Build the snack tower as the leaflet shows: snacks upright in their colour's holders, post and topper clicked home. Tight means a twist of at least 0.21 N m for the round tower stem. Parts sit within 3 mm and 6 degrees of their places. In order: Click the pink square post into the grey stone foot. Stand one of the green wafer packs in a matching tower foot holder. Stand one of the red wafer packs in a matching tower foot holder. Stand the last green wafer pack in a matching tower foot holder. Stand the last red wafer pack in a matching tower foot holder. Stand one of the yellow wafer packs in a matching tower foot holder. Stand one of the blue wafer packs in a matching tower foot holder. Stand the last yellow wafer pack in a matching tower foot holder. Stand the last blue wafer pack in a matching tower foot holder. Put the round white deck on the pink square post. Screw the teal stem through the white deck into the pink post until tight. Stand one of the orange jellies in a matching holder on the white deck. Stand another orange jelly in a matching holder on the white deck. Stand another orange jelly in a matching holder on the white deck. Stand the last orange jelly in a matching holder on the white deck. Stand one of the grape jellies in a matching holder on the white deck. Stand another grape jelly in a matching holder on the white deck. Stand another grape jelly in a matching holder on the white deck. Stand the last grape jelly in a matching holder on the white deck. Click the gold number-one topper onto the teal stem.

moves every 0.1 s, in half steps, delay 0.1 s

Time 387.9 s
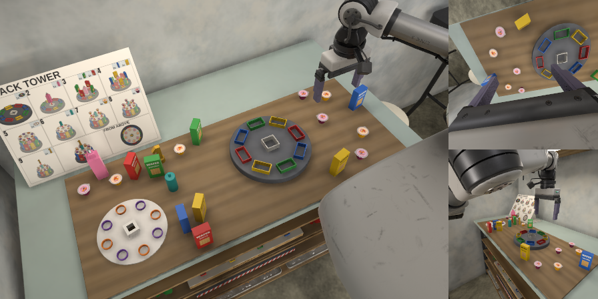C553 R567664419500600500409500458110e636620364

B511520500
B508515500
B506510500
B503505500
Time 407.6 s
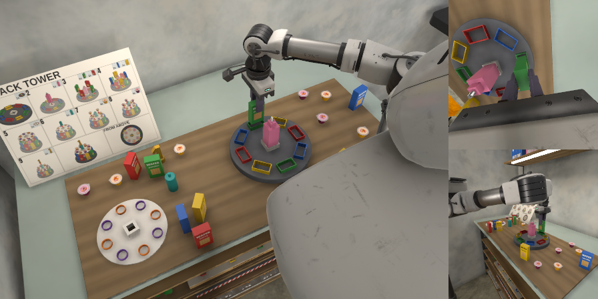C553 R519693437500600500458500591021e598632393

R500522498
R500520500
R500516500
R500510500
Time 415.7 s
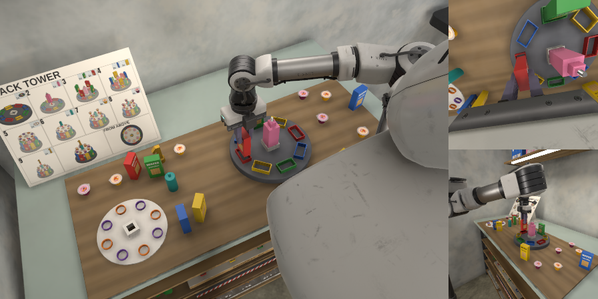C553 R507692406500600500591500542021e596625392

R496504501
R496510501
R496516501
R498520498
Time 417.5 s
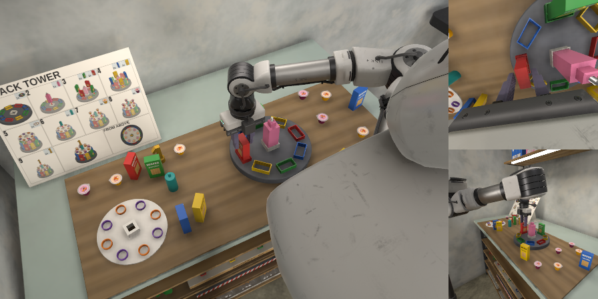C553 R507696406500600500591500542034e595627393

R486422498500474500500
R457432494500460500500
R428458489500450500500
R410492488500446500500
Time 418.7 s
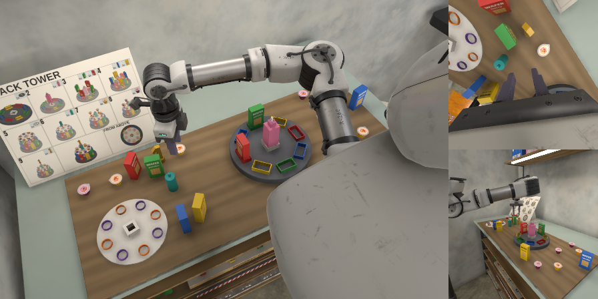C553 R457691399501600500507500600034e550630404

R424520490500458502500
R447514493500472502500
R467508496500486502500
R486504500
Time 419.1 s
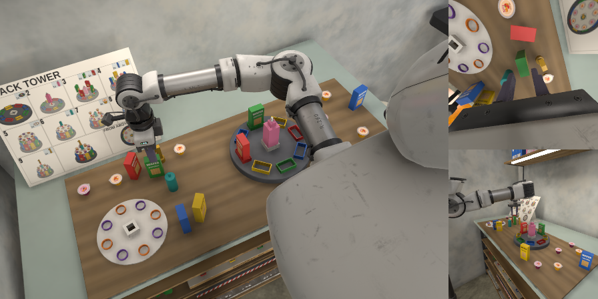C553 R443695397500600500480500598034e533634403

hold
R500500500
hold
R500502500
R502510500500498500500
R502522500
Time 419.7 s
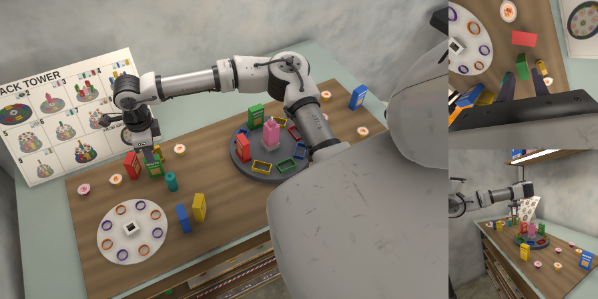C553 R442695397500600500479500598034e532635402

R500534500
R500540500
R500532500
R500520500
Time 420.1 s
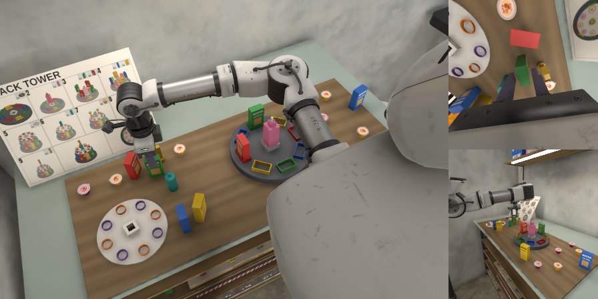C553 R442702397500600500478500598034e532638403

R500510500
hold
hold
R500500500500500500484
hold
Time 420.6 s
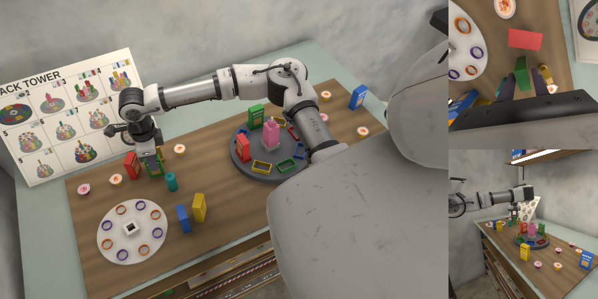C553 R442705396500600500478500598034e532639403

hold
hold
hold
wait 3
R502484500500500500505
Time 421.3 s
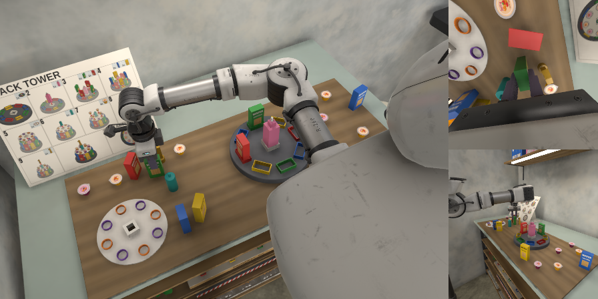C553 R442705396500600500478500598021e532639403

R504464499
R520442499500498500500
R542426498500494500500
R568428499500494500500
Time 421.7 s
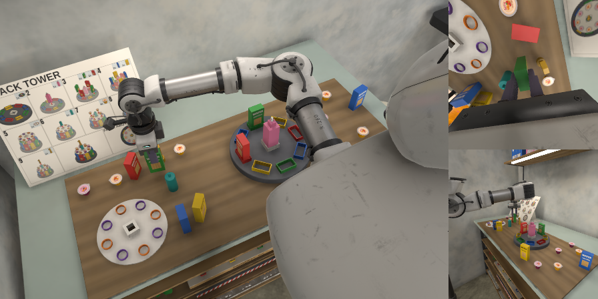C553 R445695396500600500477500597021e534635403

R589442498500494498500e583472505
R598458497500494498500e593484504
R605470498500494498500
R607474498498494498500
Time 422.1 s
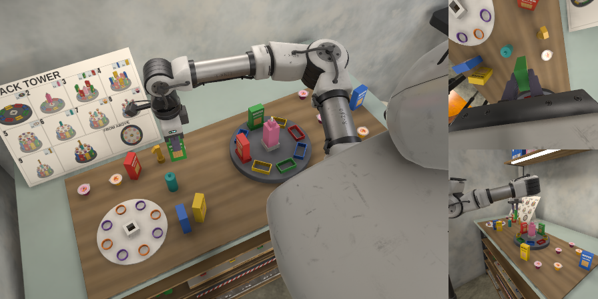C553 R464683396499600501473499596021e551629404

R609476498498494498500
R609478498
R607478498500496498500
R607476498500494498500
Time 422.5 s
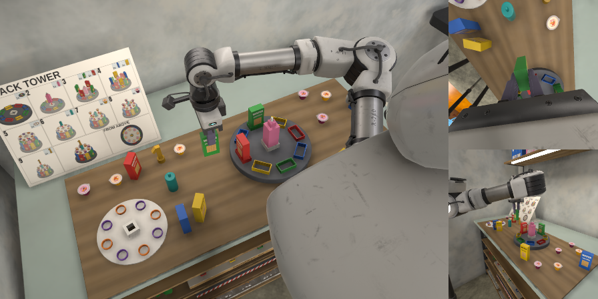C553 R488678396499600501469499595021e575627401

R607476498498494498500
R607476498498494498500
R609478498500494498500
R609488498500494500500e599494428
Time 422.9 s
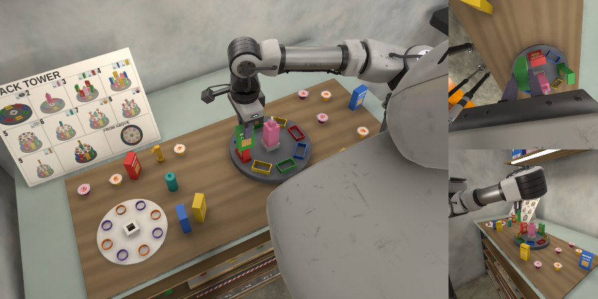C553 R511672395500600501465499594021e597627392

R605506500498494500500e598496420
R593536500498494498500e580526435
R574566498500494498500e564550449
R546580500
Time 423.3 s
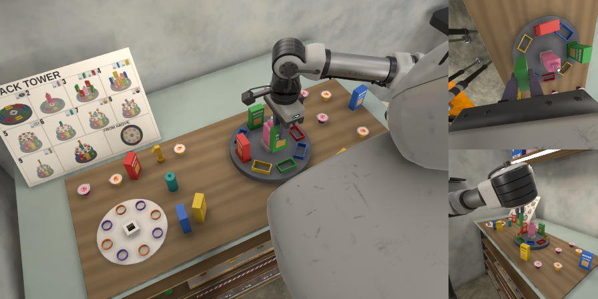C553 R532677395500600500461500592021e617629377

R524576501500496500500
R510556499
R504534499
R500516500
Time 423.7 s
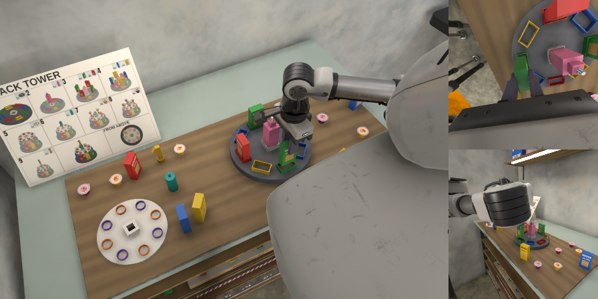C553 R537691395500600500458500591021e624639372

hold
hold
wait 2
R500504502
R500510502
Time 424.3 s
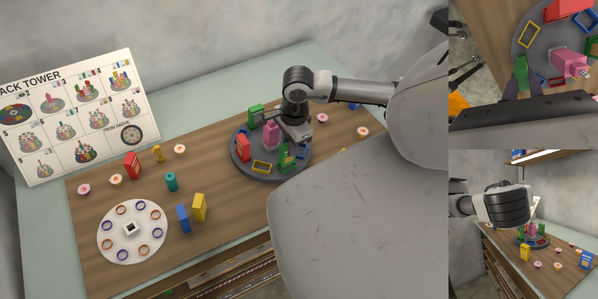C553 R537692395500600500458500591021e624640372

R500516502
R500518500500498500500
R500518500
R500514500
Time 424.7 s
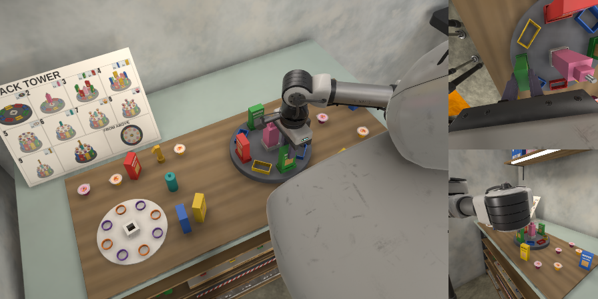C553 R537696395500600500458500591021e624641372

R500510500
R500506500500500500513
hold
hold
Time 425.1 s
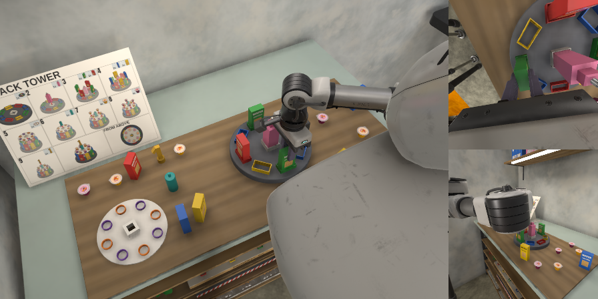C553 R537698395500600500458500591021e624643372

R500500500
hold
hold
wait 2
R500486500
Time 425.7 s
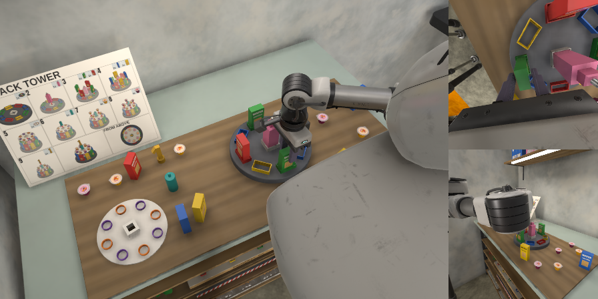C553 R537698395500600500458500591034e624643372

R500466500500502500500
R496440501500514500500
R486422500500528500510
R458428500500540500500
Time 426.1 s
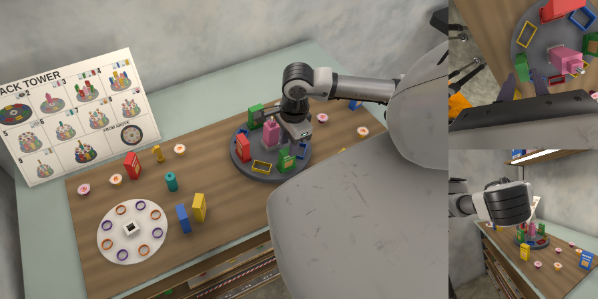C553 R537688395500600500464500593034e624639372

R430450501500550500500
R407480502500554500500
R399504501500554500500
R397516502500554500500
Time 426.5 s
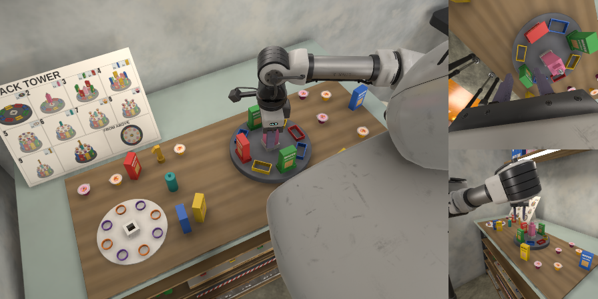C553 R520680395500600500501500600044e612626382

R398518504500554500500
R398516504500554502500
R398516504502554502500e403488541
R397516502502554502500
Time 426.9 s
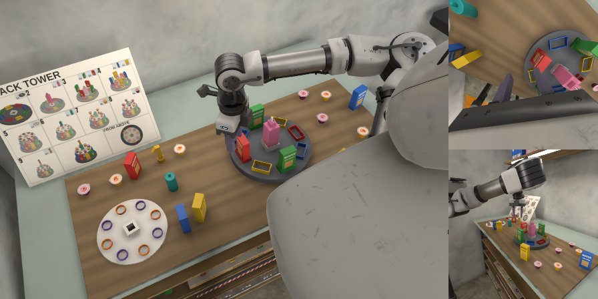C553 R498683396501600500541500591044e590620393

R397516502500554502500
R398516504500554502500
R398516504500554502500
R398516504500554500500
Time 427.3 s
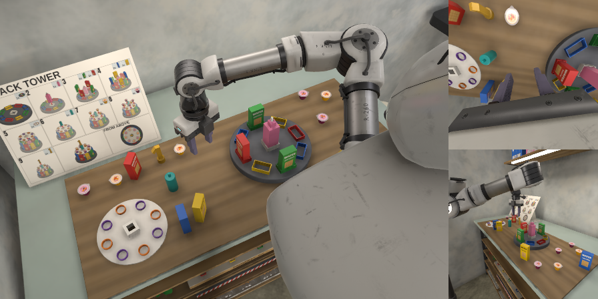C553 R476687396500600500574500567044e568618400

R396516504502554500500
R396516504502554502500
R398516504500554502500
R398516504500554502500
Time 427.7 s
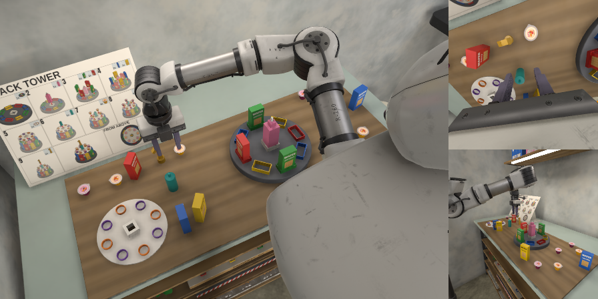C553 R453690397501600500595500532044e545619400

R400516503502554502500
R407516502500548502500
R422514502500540502500
R446510503500528500500
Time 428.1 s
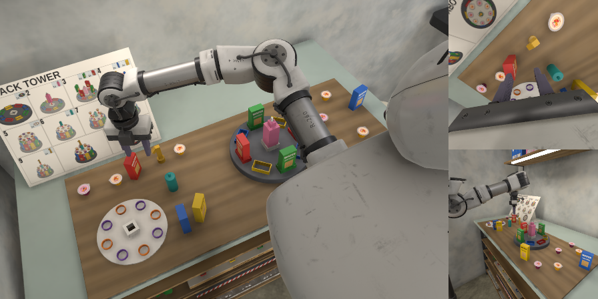C553 R432694397500600499600500495044e523622397

R468506502500516500500
R486504502
hold
R500500500
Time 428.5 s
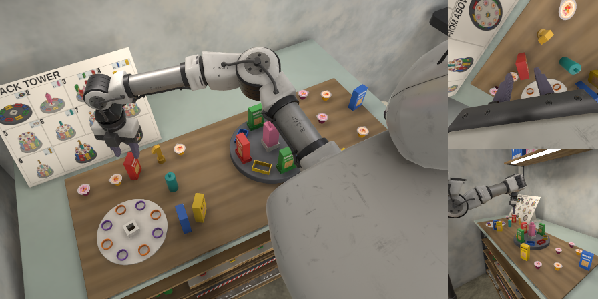C553 R426695397500600499599499484044e515625394

hold
R500502500
R500510500
R500522498
R498534498
